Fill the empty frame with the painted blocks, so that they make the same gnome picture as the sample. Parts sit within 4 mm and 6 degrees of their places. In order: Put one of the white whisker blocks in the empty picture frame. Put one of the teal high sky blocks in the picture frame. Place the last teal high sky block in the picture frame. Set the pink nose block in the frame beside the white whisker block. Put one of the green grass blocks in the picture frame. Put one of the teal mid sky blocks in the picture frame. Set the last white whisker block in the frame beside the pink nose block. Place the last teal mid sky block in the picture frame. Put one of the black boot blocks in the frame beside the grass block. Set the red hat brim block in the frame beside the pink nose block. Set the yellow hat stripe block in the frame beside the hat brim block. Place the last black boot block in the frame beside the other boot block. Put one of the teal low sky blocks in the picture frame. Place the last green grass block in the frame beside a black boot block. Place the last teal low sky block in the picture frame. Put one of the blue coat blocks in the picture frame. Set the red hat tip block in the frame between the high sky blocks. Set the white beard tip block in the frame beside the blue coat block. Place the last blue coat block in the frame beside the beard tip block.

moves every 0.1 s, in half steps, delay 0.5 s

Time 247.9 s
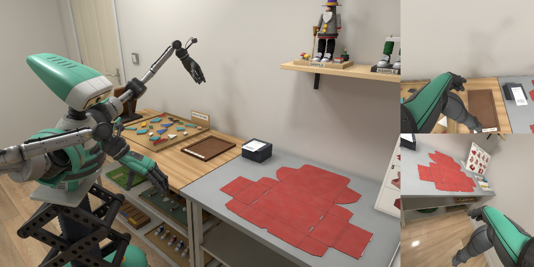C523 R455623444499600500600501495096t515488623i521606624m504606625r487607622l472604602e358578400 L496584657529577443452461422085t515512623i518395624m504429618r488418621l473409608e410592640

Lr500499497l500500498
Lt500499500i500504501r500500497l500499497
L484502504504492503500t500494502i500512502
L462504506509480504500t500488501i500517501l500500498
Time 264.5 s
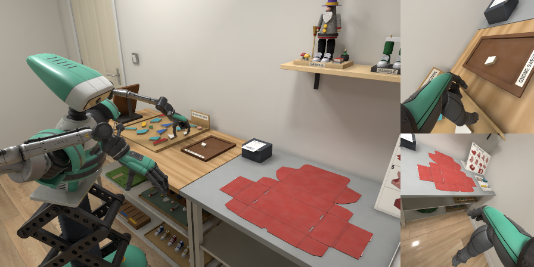C523 R455623444499600500600501495096t515488623i521606624m504606625r487607622l472604602e358578400 L466661646498600506409501459043t515493624i515413625m507457574r490460566l479460559e363593646

L383506570503430510500e475486481
L383510570501430511500e481486485
L385514570500432509500e487490488
L390514567502436508500e492494493
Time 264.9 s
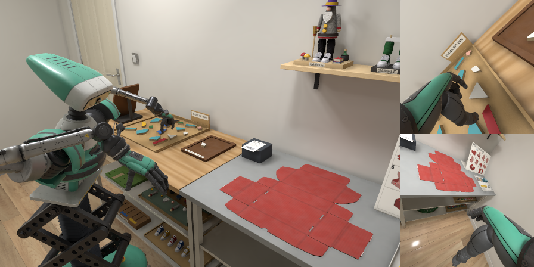C523 R455624444499600500600501495096t515488623i521606624m504606625r487607622l472604602e358578400 L441661661490599507443500417043t515493624i515413625m507457574r490460566l479460559e349585639

L414514552502452508500
L444512535501468506500
L472506516499484503500
L490502507
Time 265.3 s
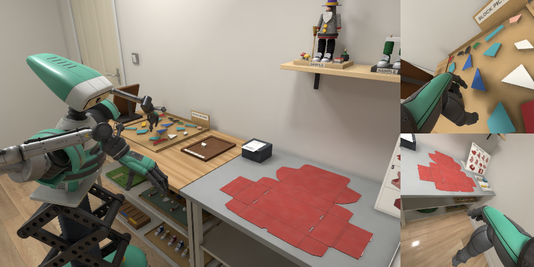C523 R455623444499600500600501495096t515488623i521606624m504606625r487607622l472604602e358578400 L420663673484599502483500402043t515493624i515413625m507457574r490460566l479460559e345583636

hold
L500500500
hold
L502504499
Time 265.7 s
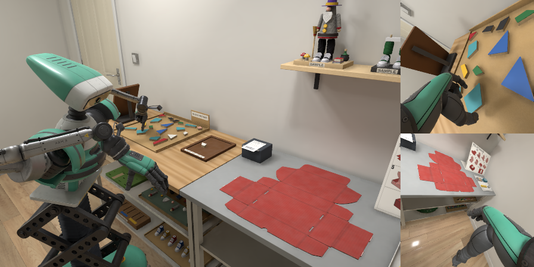C523 R455623444499600500600501495096t515488623i521606624m504606625r487607622l472604602e358578400 L403666683480598496517500402043t515493624i515413625m507457574r490460566l479460559e344582635

L504516496501498502500
L504526496
L503528496
L500520500
L500512500
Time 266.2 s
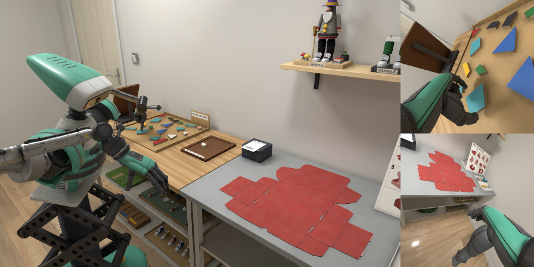C523 R455623444499600500600501495096t515488623i521606624m504606625r487607622l472604602e358578400 L402666684480598496520500402043t515493624i515413625m507457574r490460566l479460559e344582635

L500506500
hold
hold
hold
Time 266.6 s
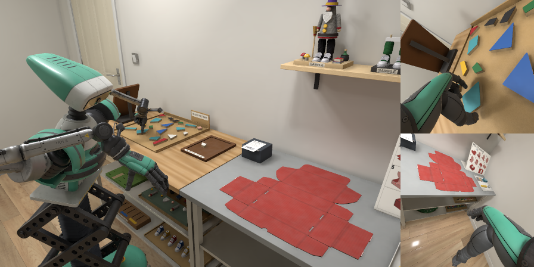C523 R455624444499600500600501495096t515488623i521606624m504606625r487607622l472604602e358578400 L402670683479598496521500402043t515493624i515413625m507457574r490460566l479460559e346583636

Lt500494500i500506500
Lt500488500i500512500
Lt500495500i500505500
Lt500492500i500507500m500500498r500500498l500500498
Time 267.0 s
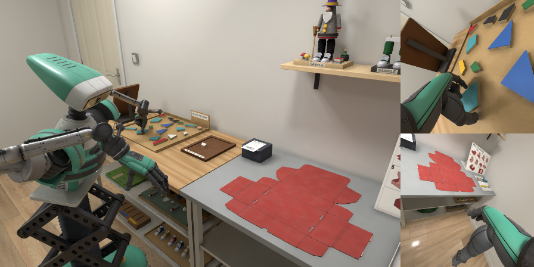C523 R455623444499600500600501495096t515488623i521606624m504606625r487607622l472604602e358578400 L402672683479598496521500402043t515493624i515413625m507457574r490460566l479460559e347583637

Lt501489499i501510499m500500497r500500497
Lm500500497l500500497
L500492500t501488499i501512499m500500497r500500497
L500476500m500500497r500500497l501499498
L515466495500504500500m500500497l501499498
L547468483500512500500m500500497r500500497l500499498
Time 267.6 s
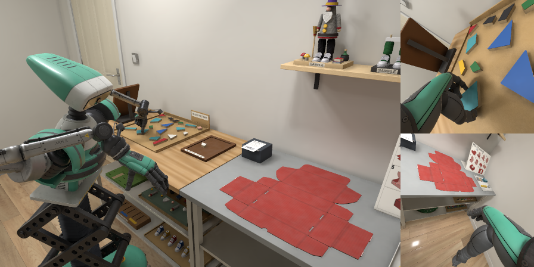C523 R455623444499600500600501495096t515488623i521606624m504606625r487607622l472604602e358578400 L402672683479598496521500402033t515486624i515420625m507457574r490460565l479460559e347583637

L582476472498522501500
L609482463498528501500t501488498m500500497r500499497l500500498
L621486459500532500500e560534535
L626490456500532500500m500500497l500499498e565542536
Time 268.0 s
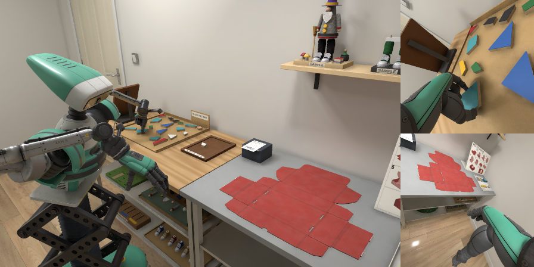C523 R455623444499600500600501495096t515488623i521606624m504606625r487607622l472604602e358578400 L402670683479598496521500402031t515485625i515422625m507457570r490460562l479460556e346582636

L626492456500532500500
L626494456500532500500m500499498r499499499
L624496457500532500500
L626496456499532498500
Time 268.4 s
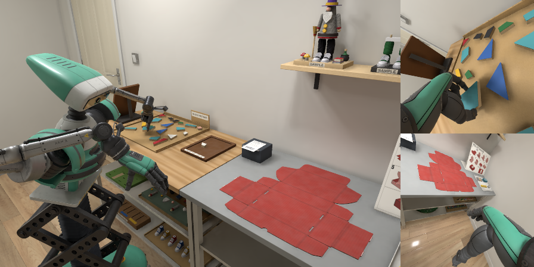C523 R455623444499600500600501495096t515488623i521606624m504606625r487607622l472604602e358578400 L419664677478598499505500400031t515485625i515421625m507457566r490459558l479459553e354586641

L624498457499532498500m500499500r500499499l500500499
L624500457500532500500
L623502455500532500500
L625502455502532499500
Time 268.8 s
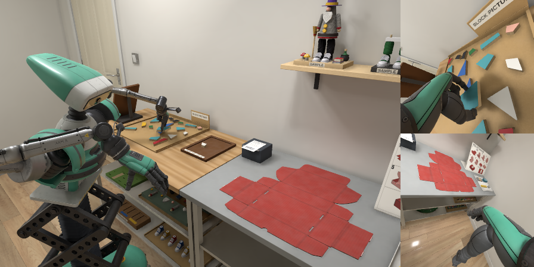C523 R455623444499600500600501495096t515488623i521606624m504606625r487607622l472604602e358578400 L445662669478598504483500402031t515485624i515421626m507456563r490458557l478458552e370595647

L626504456501532497500
L624508457501532497500
L621510459502530499500e592540460
L617512461502528499500
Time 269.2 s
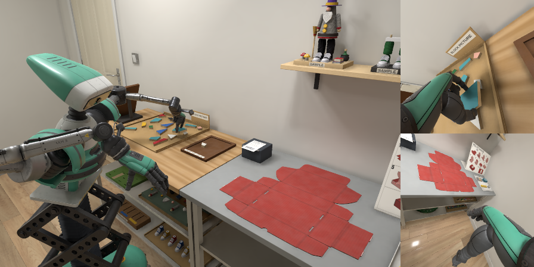C523 R455623444499600500600501495096t515488623i521606624m504606625r487607622l472604602e358578400 L470662661479597508461499408032t515485624i515421626m507455563r490458556l478458551e389608648

L600510467501524497500
L571512475501516497500
L538508487501510497500
L516502496
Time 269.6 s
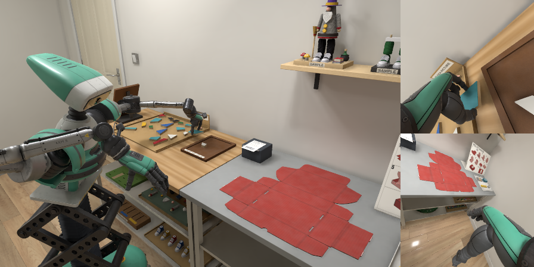C523 R455623444499600500600501495096t515488623i521606624m504606625r487607622l472604602e358578400 L495663652482598512442499418032t515485624i515421626m507455563r490458556l478458551e408619642

hold
hold
hold
hold
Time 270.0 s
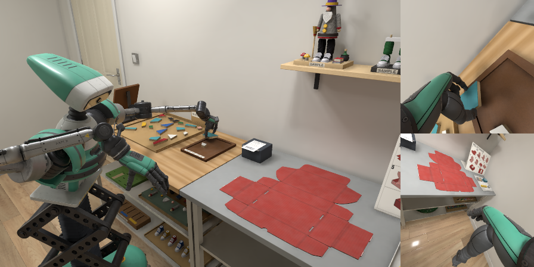C523 R455624444499600500600501495096t515488623i521606624m504606625r487607622l472604602e358578400 L512665646483598515432499427032t515485624i515421626m507455563r490458556l478458551e419622635

L501502502501502497500t500489498i501512498r500499500
L504506503501502493500
L504508503501502493500
hold
L500504500
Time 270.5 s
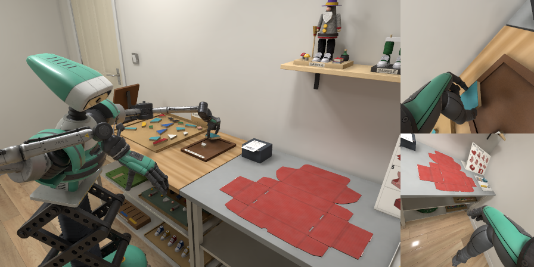C523 R455623444499600500600501495096t515488623i521606624m504606625r487607622l472604602e358578400 L514665646485598515430500428032t515485624i515421626m507455563r490458556l478458551e420623634

L500508500
L500510500
L500508500
L500508500
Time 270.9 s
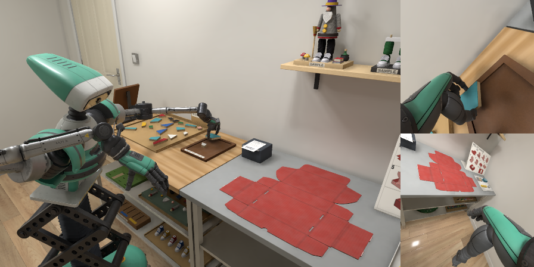C523 R455623444499600500600501495096t515488623i521606624m504606625r487607622l472604602e358578400 L515667646488598516429503429032t515486624i515422625m507455563r490457556l478458551e419623635

L500508500
L499506503
L500502504
L498500505
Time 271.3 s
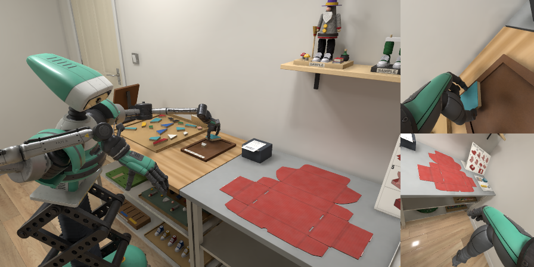C523 R455624444499600500600501495096t515488623i521606624m504606625r487607622l472604602e358578400 L515668646488598516429503429032t515486624i515422625m507455563r490457556l478458551e419624635

hold
hold
hold
hold
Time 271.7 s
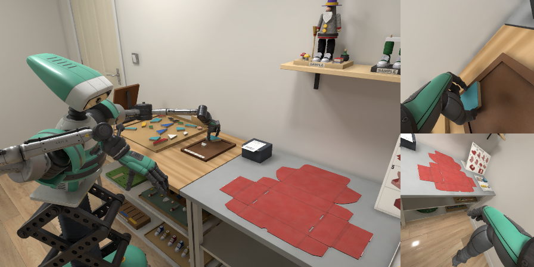C523 R455624444499600500600501495096t515488623i521606624m504606625r487607622l472604602e358578400 L515670646488598516429503429032t515486624i515422625m507455563r490457556l478458551e419624635

hold
hold
hold
Lt500492500i501507500
L498498501t500499500i500501500
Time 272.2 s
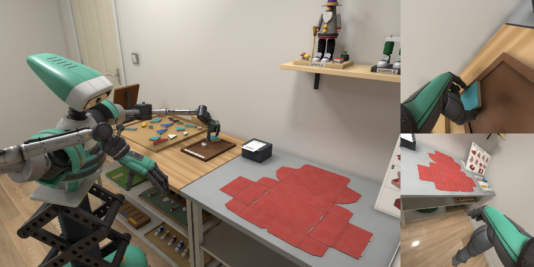C523 R455624444499600500600501495096t515488623i521606624m504606625r487607622l472604602e358578400 L515670647488598516429503429032t515486624i515422625m507455563r490457556l478458551e418624635

Lt500501500i500499500
Lt500502500i500499500
Lt500502500i500498500
Lt500503500i500498500
Li500497500m500501502r500501502l500501501
Lm500501506r500502503l500502504
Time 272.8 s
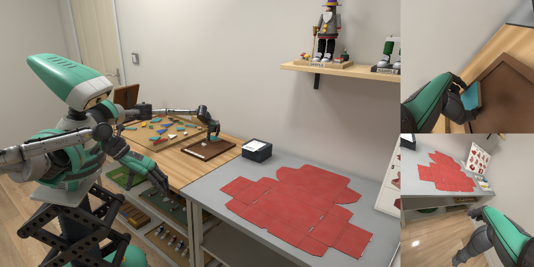C523 R455624444499600500600501495096t515488623i521606624m504606625r487607622l472604602e358578400 L515669647488598516429503429034t516487624i515421625m507455563r490457556l478458551e418624635

Lr500502507l501503504
Lm500500506r500500505l501501505
Lm500500506r500501503
Lt499500500r500500502l501500503
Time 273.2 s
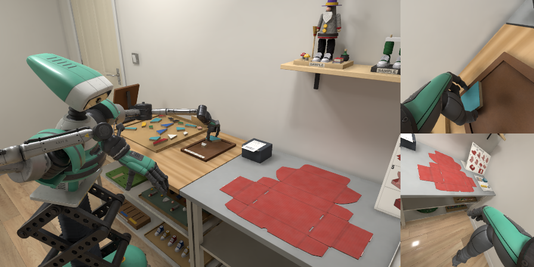C523 R455623444499600500600501495096t515488623i521606624m504606625r487607622l472604602e358578400 L515670647488598516429503429038t515490624i515418625m507455563r490457556l478458551e418624635

Lr500500502l500500502
Lr500500502l500500502
Lr500500502
L500498500t500501500i499498500
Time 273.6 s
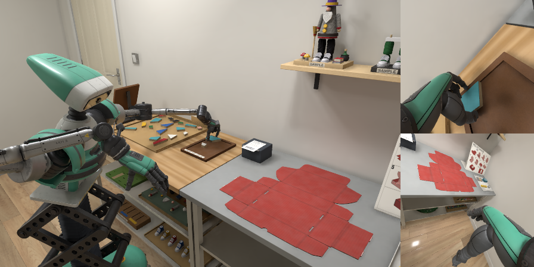C523 R455623444499600500600501495096t515488623i521606624m504606625r487607622l472604602e358578400 L515670647488598516429503429039t516490624i515417625m507456571r490459563l478461556e418624635

L500482500t500503500i499496500r500501501
L498462501i500496500
L485458514499490498500
L465472533498478496500
L439484560496462496500
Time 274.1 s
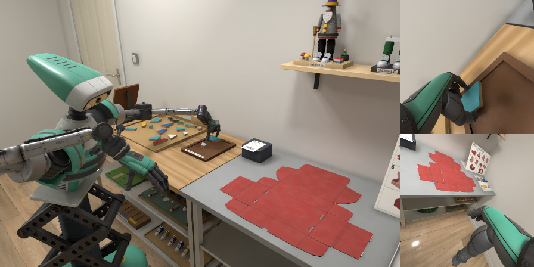C523 R455623444499600500600501495096t515488623i521606624m504606625r487607622l472604602e358578400 L515670647488598516429503429039t515490624i515417625m507456574r490459565l478461559e418624635

L415486581494450492500
L401486593493442490500
L397488593495440489500
L399492592495440489500
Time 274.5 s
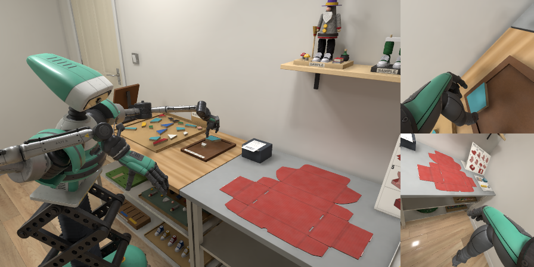C523 R455624444499600500600501495096t515488623i521606624m504606625r487607622l472604602e358578400 L513663649489598515433504426043t515493624i515413625m507456574r490460566l478461559e418622636

L399494592496440488500
L399496592499442489500
L399496592501442488500
L399498592501442488500
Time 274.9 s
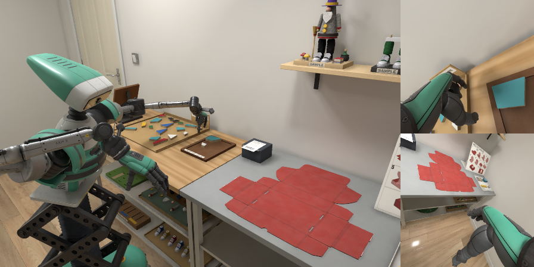C523 R455623444499600500600501495096t515488623i521606624m504606625r487607622l472604602e358578400 L494661666491599506467503406043t515493624i515413625m507456574r490460566l478461559e404617644

L399500592502442490500
L398500590504444489500
L398502590505444488500e466480504
L398502590506444490500
